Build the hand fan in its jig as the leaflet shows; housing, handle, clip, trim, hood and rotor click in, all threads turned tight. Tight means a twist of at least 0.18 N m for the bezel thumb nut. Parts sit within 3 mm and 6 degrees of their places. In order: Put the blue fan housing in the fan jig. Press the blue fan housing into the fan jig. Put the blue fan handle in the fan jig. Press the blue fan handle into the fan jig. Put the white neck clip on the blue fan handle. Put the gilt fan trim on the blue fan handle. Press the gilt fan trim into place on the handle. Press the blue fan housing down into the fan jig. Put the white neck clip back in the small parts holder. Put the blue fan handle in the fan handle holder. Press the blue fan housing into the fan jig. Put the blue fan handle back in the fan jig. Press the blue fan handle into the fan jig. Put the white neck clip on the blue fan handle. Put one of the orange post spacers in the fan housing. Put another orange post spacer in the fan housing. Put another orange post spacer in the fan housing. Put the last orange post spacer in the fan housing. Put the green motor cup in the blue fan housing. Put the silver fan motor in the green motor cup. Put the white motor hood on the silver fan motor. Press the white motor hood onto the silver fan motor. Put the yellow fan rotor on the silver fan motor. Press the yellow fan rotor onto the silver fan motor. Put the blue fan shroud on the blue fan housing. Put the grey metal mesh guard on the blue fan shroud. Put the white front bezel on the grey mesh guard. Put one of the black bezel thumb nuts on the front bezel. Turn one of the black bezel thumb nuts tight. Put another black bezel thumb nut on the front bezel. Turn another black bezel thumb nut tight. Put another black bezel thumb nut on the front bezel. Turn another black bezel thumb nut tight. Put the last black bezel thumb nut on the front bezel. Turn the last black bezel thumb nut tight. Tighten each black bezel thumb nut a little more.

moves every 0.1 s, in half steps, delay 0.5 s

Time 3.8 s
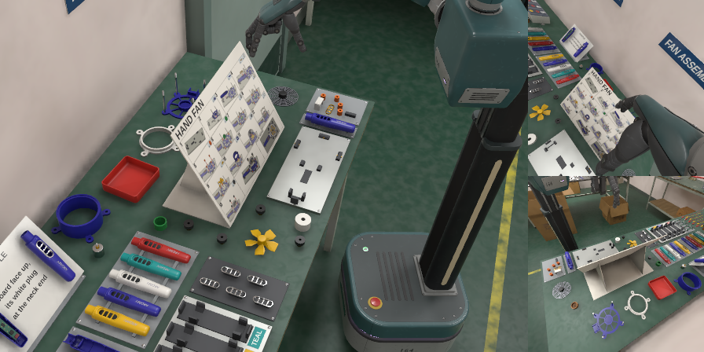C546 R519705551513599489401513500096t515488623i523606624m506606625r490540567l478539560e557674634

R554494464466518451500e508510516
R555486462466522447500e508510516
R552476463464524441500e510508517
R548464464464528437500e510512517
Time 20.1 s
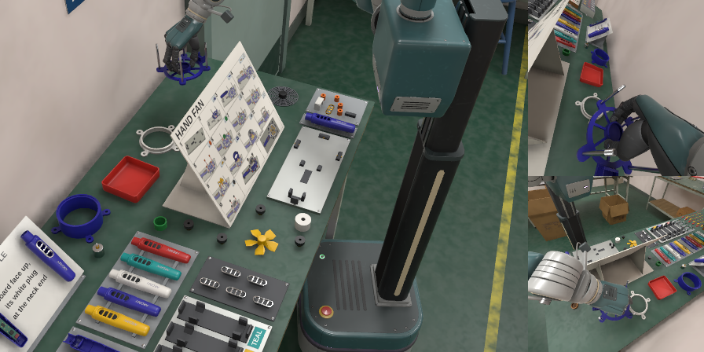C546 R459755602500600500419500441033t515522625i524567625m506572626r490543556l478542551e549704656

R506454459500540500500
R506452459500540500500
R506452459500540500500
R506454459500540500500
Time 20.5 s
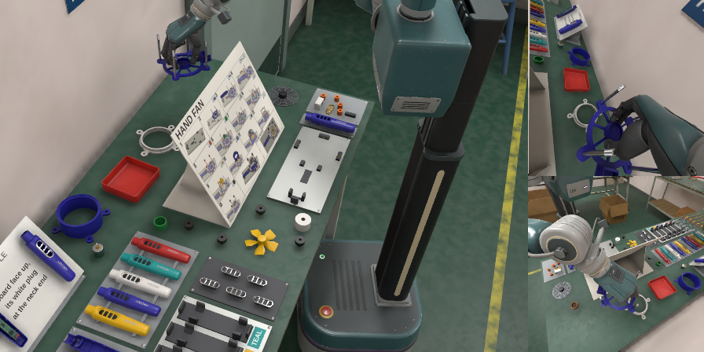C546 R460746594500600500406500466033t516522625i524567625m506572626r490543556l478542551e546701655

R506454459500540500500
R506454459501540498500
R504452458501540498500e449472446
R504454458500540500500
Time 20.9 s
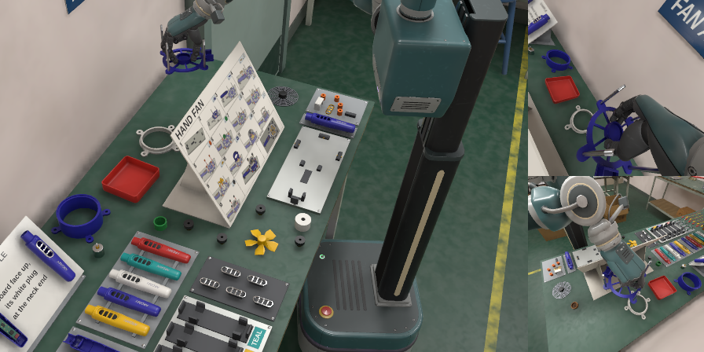C546 R460736586500600499400500495033t516522625i524567625m506572626r490543556l478542551e539698650

R506456459502540501500
R507462462502538501500
R506472466500534500500
R505490474500524500500
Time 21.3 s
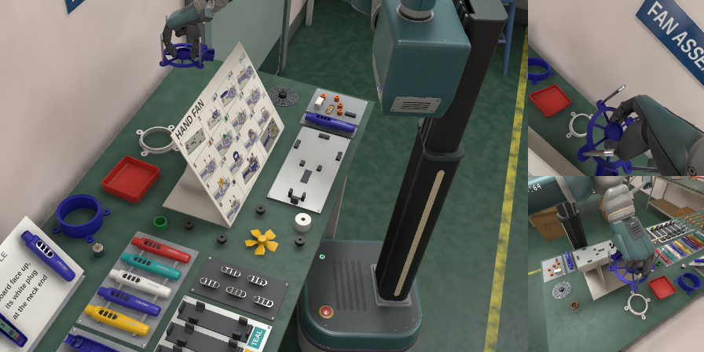C546 R461727578500600499403500524033t516522625i524567625m506572626r490543556l478542551e529695642

R504504484501514498500
R502510494
hold
hold
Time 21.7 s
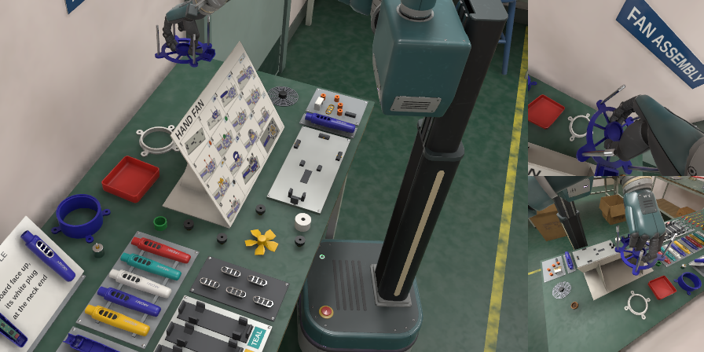C546 R462718570500600500413500550033t516522625i524567625m506572626r490543556l478542551e519690630

hold
hold
hold
hold
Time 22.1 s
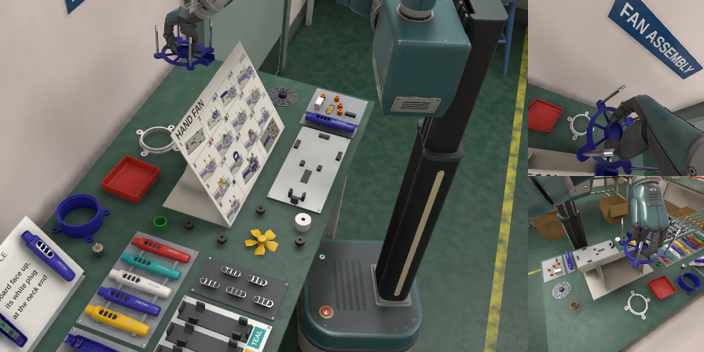C546 R462718567500600500420501560033t516522625i524567625m506572626r490543556l478542551e516689624

R503500497
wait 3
B497501497
B491505489
B482511476
B472517463
B463522451
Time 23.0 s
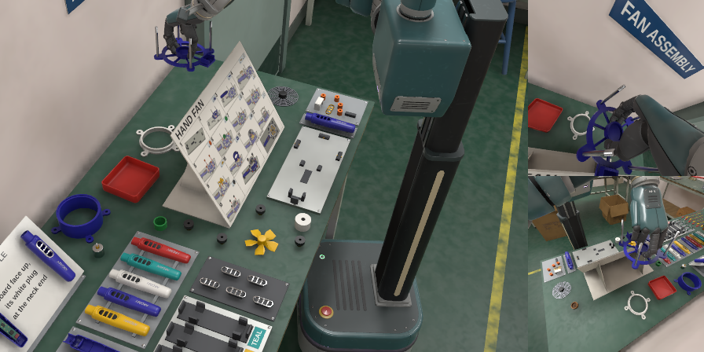C546 R462719567500600500420501560033t516522625i524567625m506572626r490543556l478542551e516690625

B455527441
B449532432
B445535426
B443538422
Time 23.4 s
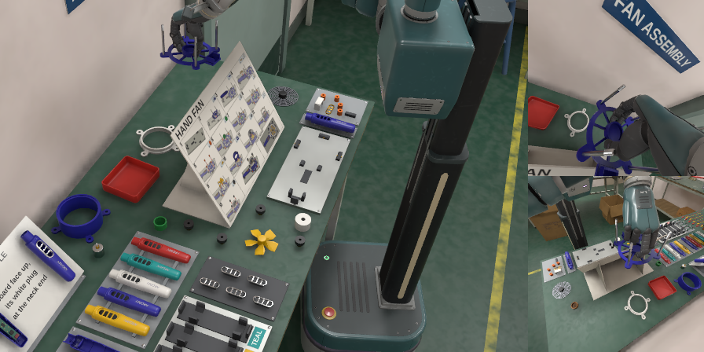C546 R467719571501600499423501564033t516522625i524567625m506572626r490543556l478542551e522690625

R500500496 B442539420
B442539420
B444537422
B447534427
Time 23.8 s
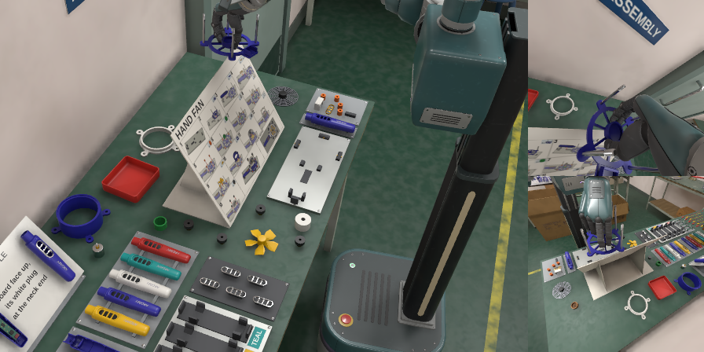C546 R494718581500600499435501576033t516522625i524567625m506572626r490543556l478542551e554690626

B452531434
B458526443
B465522453
B473516464
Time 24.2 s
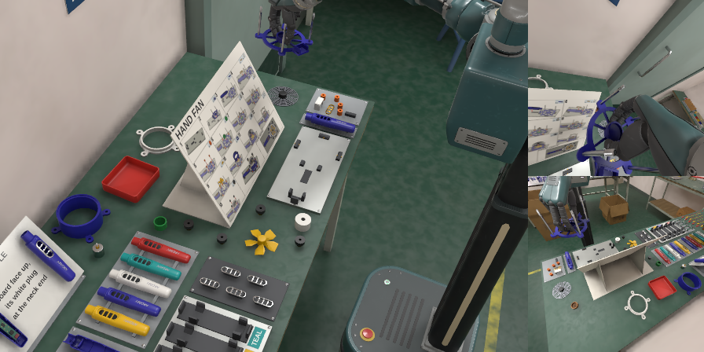C546 R529719588500600499454501589033t516522625i524567625m506572626r490543556l478542551e597690618

B483510477
B493504489
hold
hold
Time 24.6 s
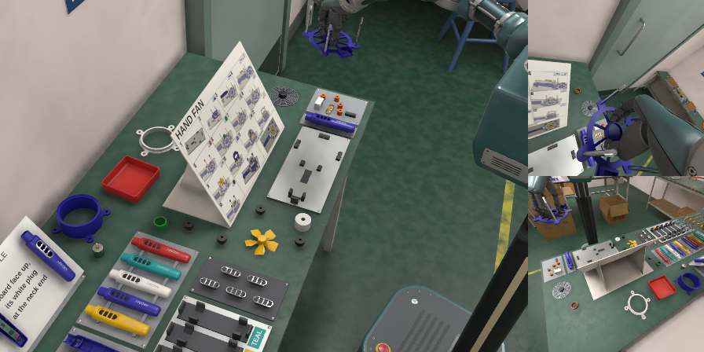C546 R557718587500600499471501596033t516522625i524567625m506572626r490543556l478542551e632690603

hold
hold
hold
hold
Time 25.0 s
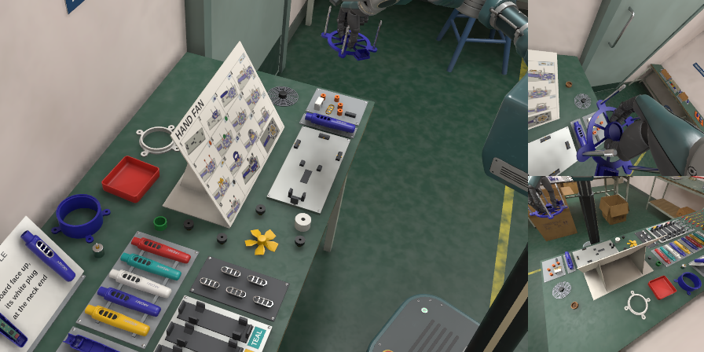C546 R566719586500600499477501597033t516522625i524567625m506572626r490543556l478542551e645690596

hold
hold
R496528490500508500500e492498499
R492560484500518500500e484492496
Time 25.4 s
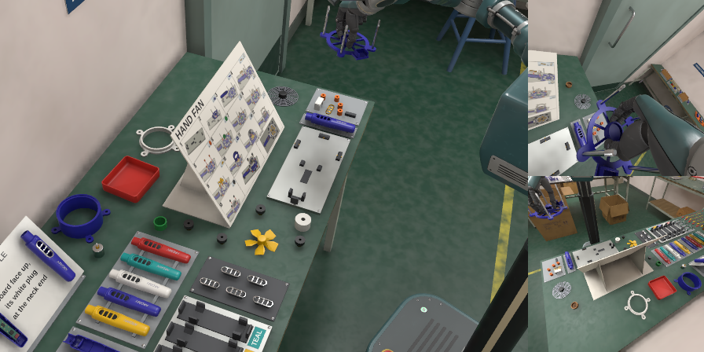C546 R566719587500600499477501597033t516522625i524567625m506572626r490543556l478542551e644690597

R486588477500526500500
R483600473500532500500
R484612471500534500500
R485610474502534501500e451472477
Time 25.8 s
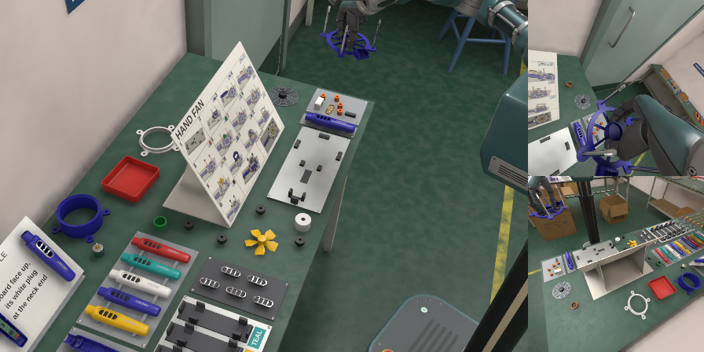C546 R566719587500600499478501597033t516522625i524567625m506572626r490543556l478542551e644690596

R485610474502532501500e450462475
R485602479502536501500e450508468
R486610472498534499500e453562463
R485612474500534500500
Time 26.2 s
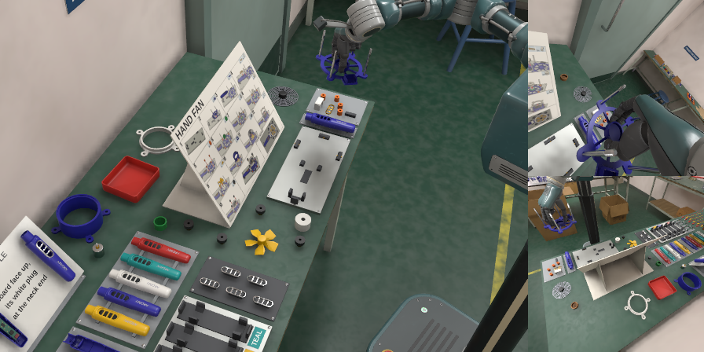C546 R563738582500600499497501600033t516522625i524567625m506572626r490543556l478542551e639694594

R483610473500532500500
R484604471500532500500
R489588476500528500500
R491568481499520502500e475538461
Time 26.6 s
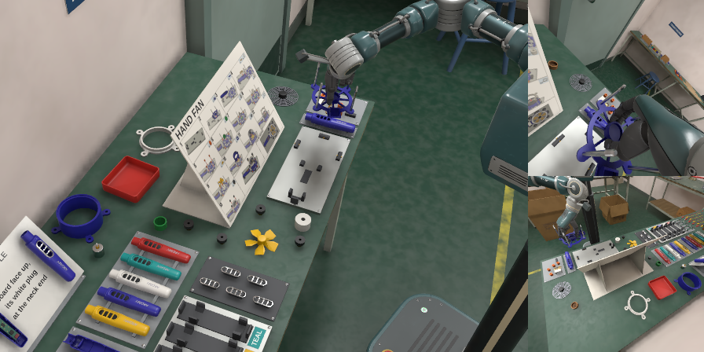C546 R559761577500600500521500598033t516522625i524567625m506572626r490543556l478542551e628694588

R494544489499514502500e484526471
R497526492502508501500e489516480
hold
R500502496500500500500
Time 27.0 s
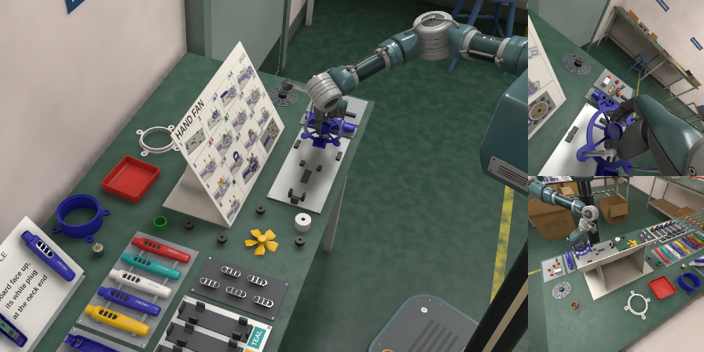C546 R556784572500600499543500590033t516522625i524567625m506572626r490543556l478542551e620710578

hold
R501498498
hold
hold
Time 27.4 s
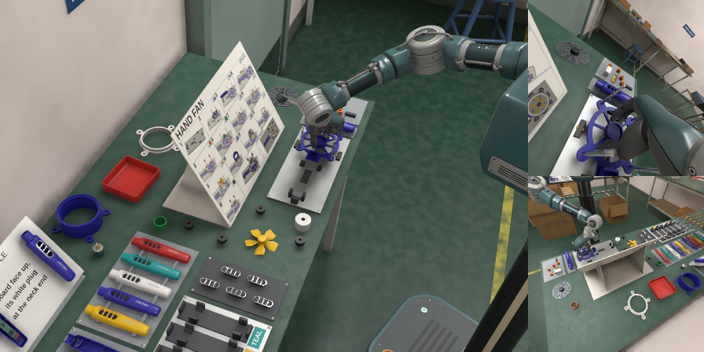C546 R555793571500600500551500586033t516522625i524567625m506572626r490543556l478542551e616716572

hold
hold
R500498500
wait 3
R498502495499500497500
R498506490500500496500
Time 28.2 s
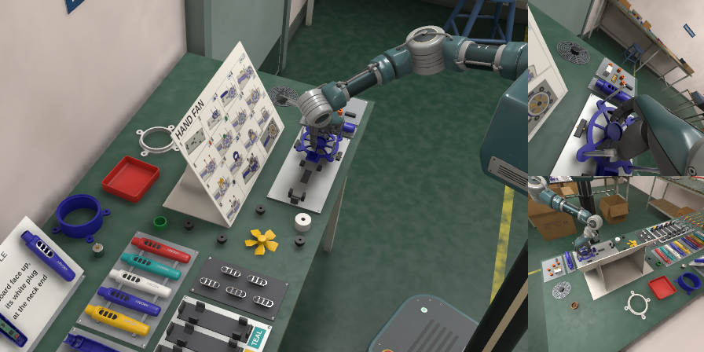C546 R555793570500600499551501586033t516522625i524567625m506572626r490543556l478542551e616717572

R497510488499500493500
R498510490
R499510493500500496500
R500512496t500516496
R500512496
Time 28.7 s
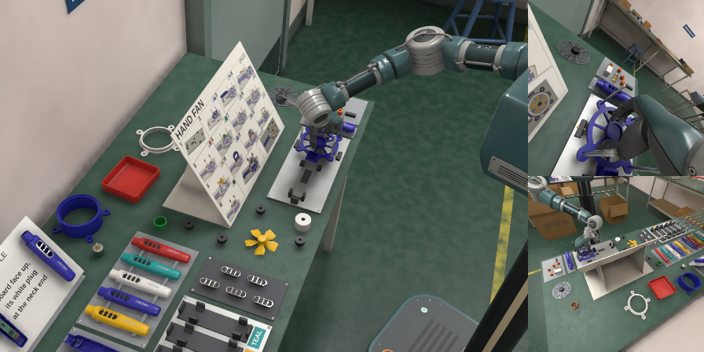C546 R554793570501600499551501586033t516522625i524567625m506572626r490543556l478542551e615717571

R499510497
hold
hold
hold
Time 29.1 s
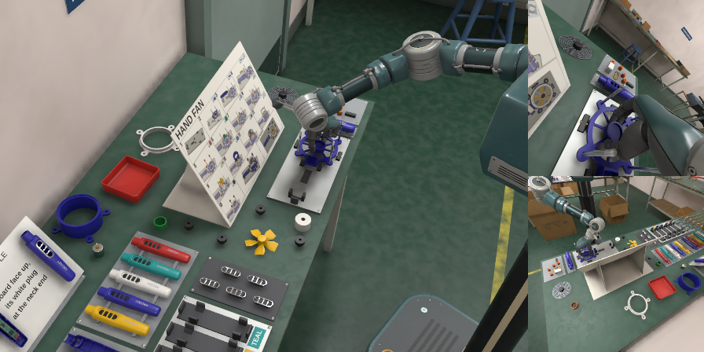C546 R554796569505600498551499586033t516522625i524567625m506572626r490543556l478542551e613718568

hold
hold
R501498498500502500500
hold
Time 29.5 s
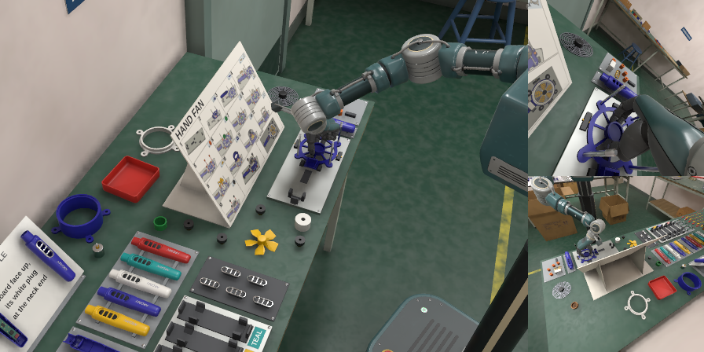C546 R554798569505600498551499586033t515522624i524567625m506572626r490543556l478542551e613719567

R501498498500504500500
hold
R501500498502504501500
hold
R501498498502502501500
R501498498500502500500
hold
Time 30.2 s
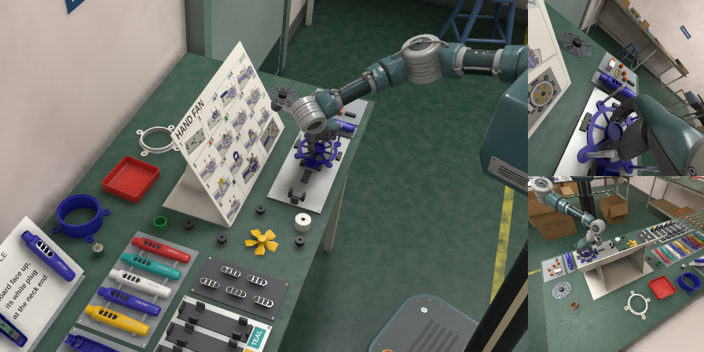C546 R554798569505600498553499585033t515522624i524567625m506572626r490543556l478542551e613720567

hold
hold
hold
hold
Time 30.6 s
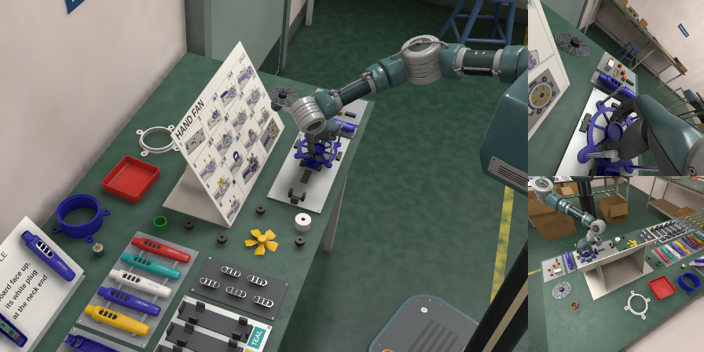C546 R554798569504600499554499584032t515522624i524567625m506572626r490543556l478542551e612720566

Rt501508499i500497499m500495499
Rt499500500i500499500m500499500
Rt500499500i500501500m500501500
Rt500499500i500502500m500502500
Rt501499500i500503500m500502500
Rt501498500i500503500m500503500
Rt501496500i500507500m500503500r500498504l501498502
Rt500498500r500499504l500499503
Rt500499500m500500499r500498507l501498506
Rr500500504l500500504
R501494498r500500503l500500502
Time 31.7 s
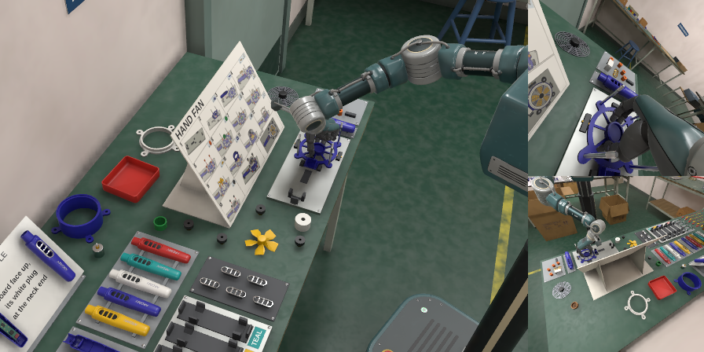C546 R554798569504600498555499584037t514519625i524569625m506574626r490543556l478542551e612720566

R501482498r500500502l500500502
R501476498r500500502
R501480498r500500502
R501488498l501500501
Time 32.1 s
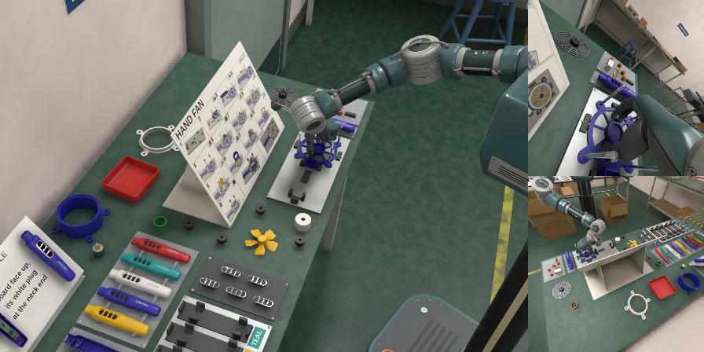C546 R554798569504600498555499584045t515517625i524576625m506577626r490541560l478540555e612720566

R501494498r500499501
hold
Rr500499501l500499501
hold
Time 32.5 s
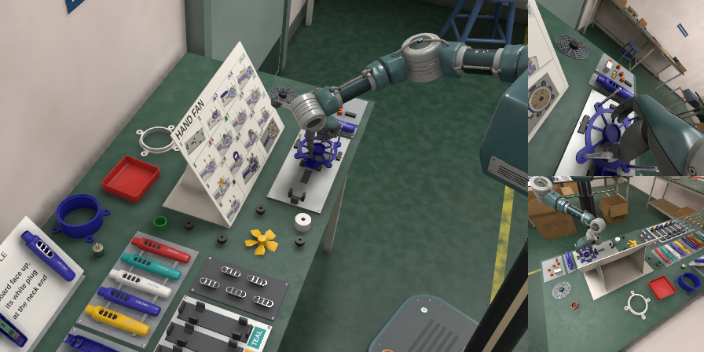C546 R554795569504600499555499584045t515517625i524576625m506576625r490541564l478540558e613718567

hold
Rt500506500i500494500m500495500
Rt500512500i500488500m500489500
Rt500513500i500488500m500488500
Rt500503499i499498499m500499499
Rt501508498i499496499m500497499r500500498l501501498
Rt500500499i500499500m500500501r501500500l501500500
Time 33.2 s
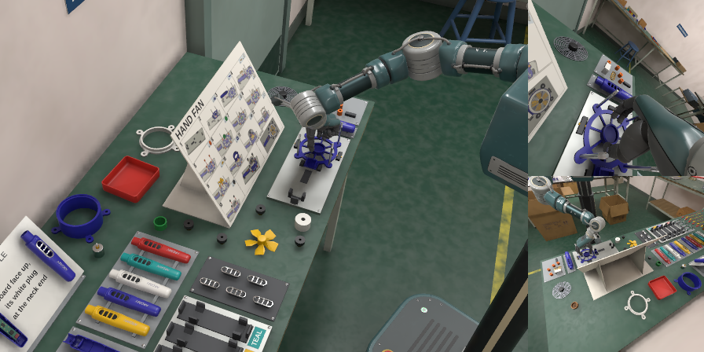C546 R554793569504600498555499584045t515517625i524576625m506576625r490540566l478539560e613718568

Rt500504499i500496500m500496500r500500499l501500500
Rt501507498i500496499m500496499r500501498l500500498
Rt501512497i499494498m500494497r500500497l501500497
Rm500495498r500500497
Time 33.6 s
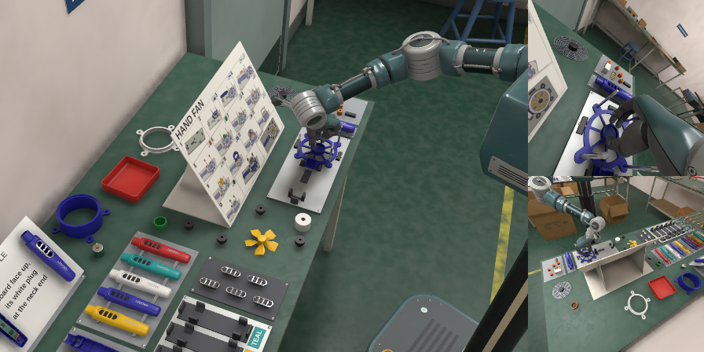C546 R554793569504600498555499584022t515528625i524565625m506565625r490540566l478539560e613718568

Rt499492502i500504501m500502501r500500503l500500502
Rt499494502i501502501m500501501r500500502
R503500497501500503500t499492503i501504502m500503502r500500503
R506500496500500506500t500501500i500500501m500500501
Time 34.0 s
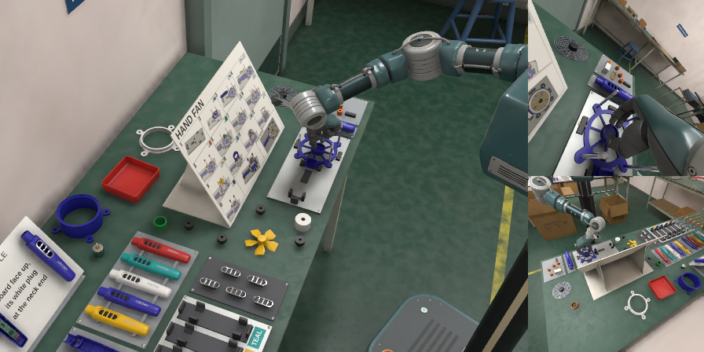C546 R554793569504600498555499584015t515533623i523562625m506563625r490540565l479539559e613718568

R509502495497500507500t500498501i500501500m500501501
R510502496496502509500t500498501
R509506495i500501500
R506512496498500504500
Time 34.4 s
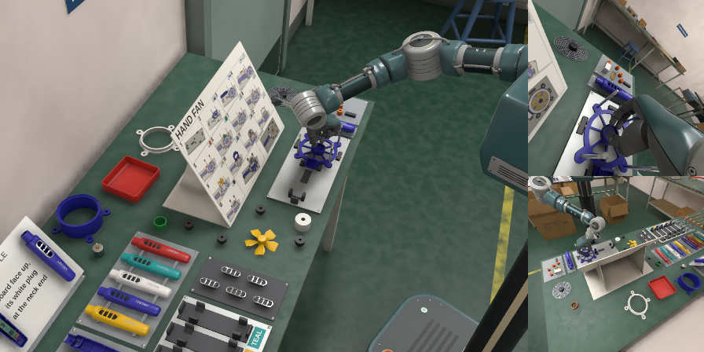C546 R554793569504600498555499584013t515534623i523562624m506561624r490540565l479539559e613718568

R502518496
R502520496
R500526496
R500532496i501501501m500502501e496510490
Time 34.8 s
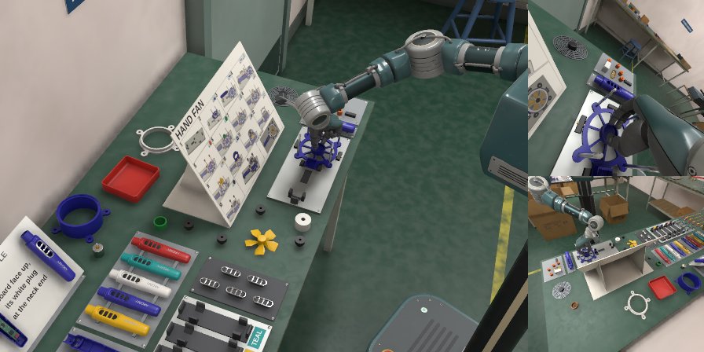C546 R555794568499600497555503583016t515532624i524562625m506562625r490540566l479539559e616718571

R500534496
Rm500503501
Rt501501500
Ri501502502m501504502
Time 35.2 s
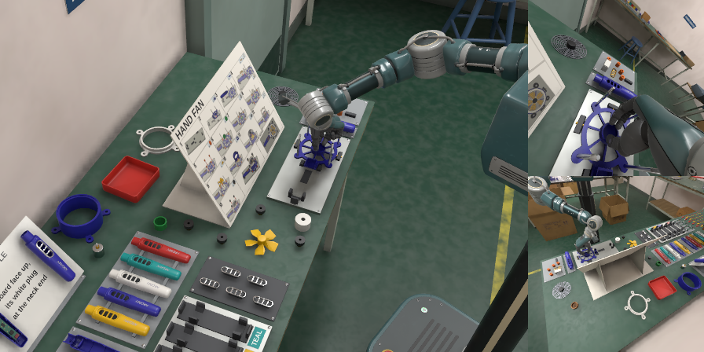C546 R556795568497600497555504583016t515531625i523562625m506561625r490540566l479539559e617719571

Ri502502502
Ri502503502
hold
R500528496m500504502
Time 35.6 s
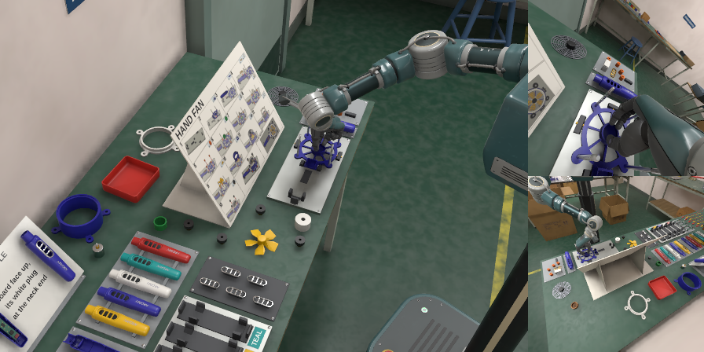C546 R556795568497600498556503583016t514530624i523562625m506561624r490540566l479539559e616719571

R500518496t501502499i502504501
R500510496i502505501m500505502
R498506495i502505502
R500504496t500499501
Rt500499501
Rm500502501
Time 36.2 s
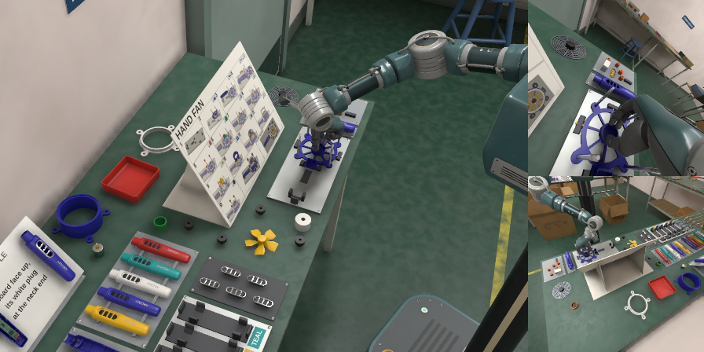C546 R556795568498600498556503583016t515530625i523561625m507562625r490540566l479539559e616719571

R501506498i501503500
Rm500501501
R501502498t500496500i500508500m500505500
R501498498t500490500i501514500m500512500
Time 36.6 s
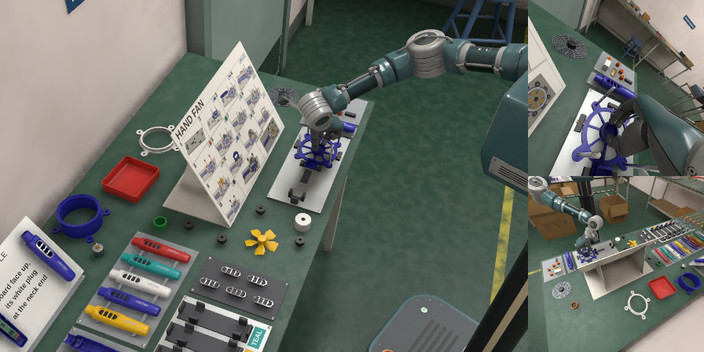C546 R555795568498600497555504583018t515531624i524563626m506565626r490540566l479539559e616719571

R502494496t500486499i499512499m500519499
Ri499507499m500516499
R499498497502498501500t500494500i499502500m500504500
R496502500505494498500m500497500
R494508500506492496500m500495500
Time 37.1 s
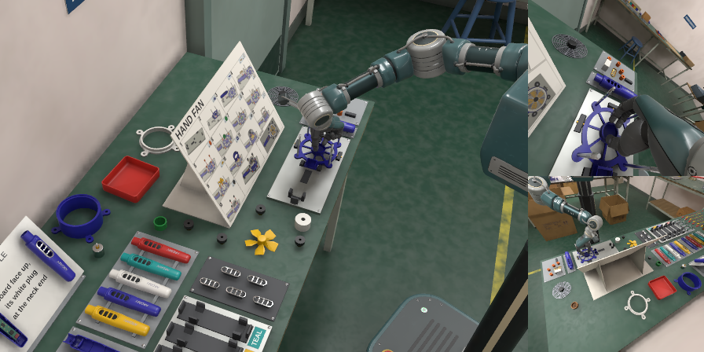C546 R555795568498600496555504583023t515529625i525568626m506566626r490540566l479539559e616719571

R494512500506492496500
R496516500
R498516499502496501500
R499512497
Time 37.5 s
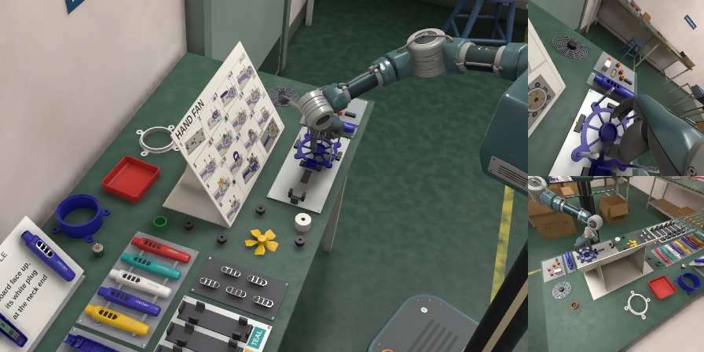C546 R555794568498600497554504584049t515516624i524578626m506582625r490540566l479539559e617718572

R501506498500500500500
hold
hold
Rm500500501
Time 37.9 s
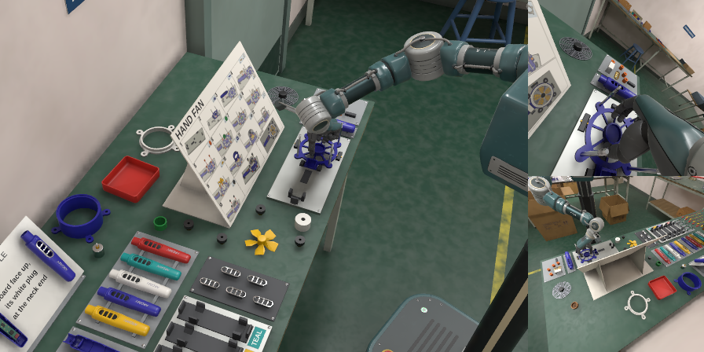C546 R554797569500600500551500586047t515516625i524578626m506578625r490540566l479539559e615719569

Rt500505500i500494500m500496501
hold
Rt500505500i500494500m500495500
Rt500499500i500493500m500494500
Rt500499500i500493500m500494500
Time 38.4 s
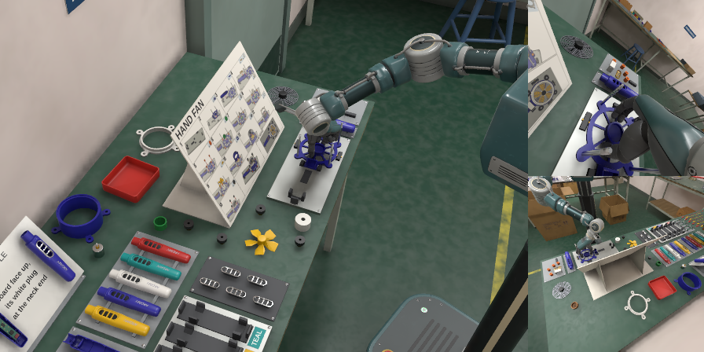C546 R554798569500600500550500586047t515516625i524578626m506578625r490540566l479539559e615720569

Ri500493499m500494499
Rm501493499
Ri500499499m501493499
hold
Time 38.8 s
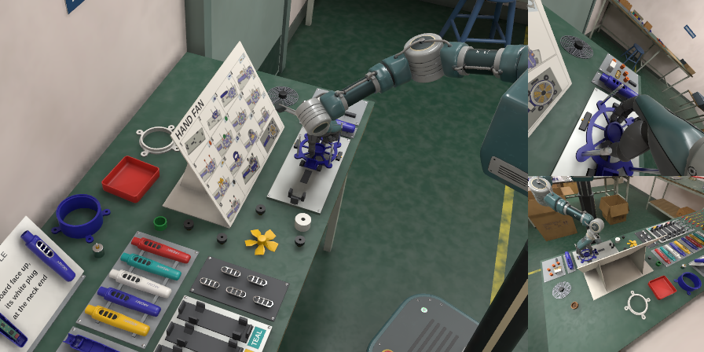C546 R554798569500600500550500586039t515519625i524571626m506575626r490540566l479539559e615720569

R498500495m500494499
Ri499500500m500493499
Rt500507499i499499500m500497499
Rt500511498i499496499m500495498r500500497l500500498
Rt500511498m500494498l501500497
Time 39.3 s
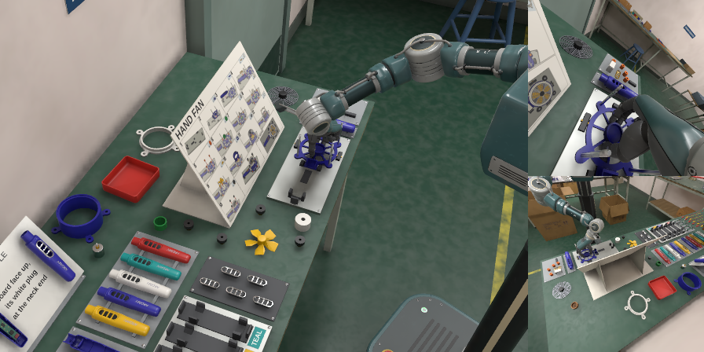C546 R555798569500600500551500586036t515517625i524566625m506570626r490540566l479539559e615720569

R500498496i499495499r500500497
R500492496r500500497l501501497
R499490497m500492498r500500497
Rr500500497l500500498
Rm500493498r500500497l500500498
hold
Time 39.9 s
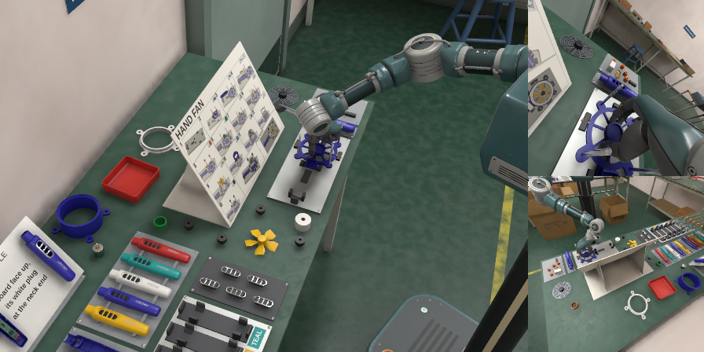C546 R554798569500600500550500586034t516520624i524566625m506571626r490540563l479539557e615720569

Rt499508499m500493497r500501498l500501498
hold
hold
Rt500504499i500497499m500496499
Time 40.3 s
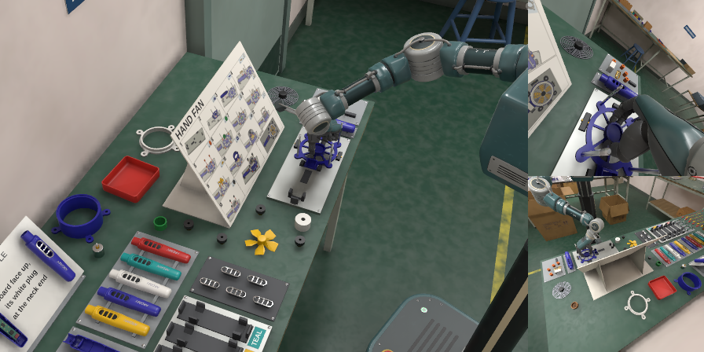C546 R554798569500600500550500586034t516520624i524566625m506570626r491540560l479540554e615720569

Rt501500500i500501500m500500501r500499501l500500501
Rt500499500m500501500
Rt500498500i500502500m500501500
Rt500497500i500502500m500502499
Rt500497500i500503500m500502499
Rt500497500i500508500m500505499r500500502l500499502
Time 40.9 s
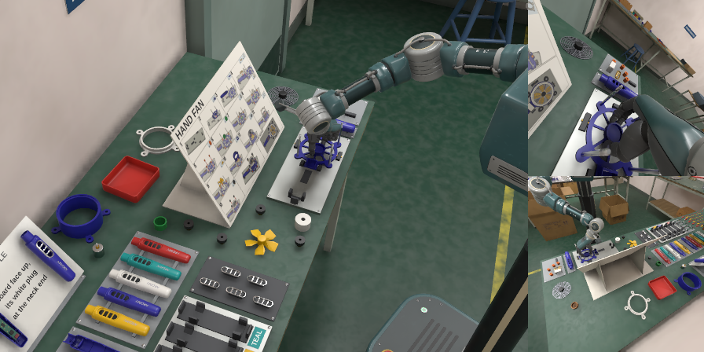C546 R554797569500600500550500586034t515520624i524566625m506571626r491541558l479541552e615720569

Rt499500500m500504499r500500503l500499504
Rm501502500r500499503
Rm501500500l501499504
Rt500501500r500500502
Rl500500502
